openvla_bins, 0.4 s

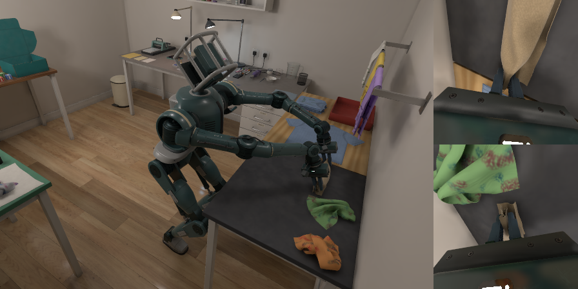R 483 203 1191, 32 88 36, -80 5 60, 12. L 596 102 1348, 29 90 33, -80 4 59, 12. Base. Camera 1592, 6 -82 -57

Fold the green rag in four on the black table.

128 127 127 128 128 128 43 128 127 127 128 128 128 42 128 128 128
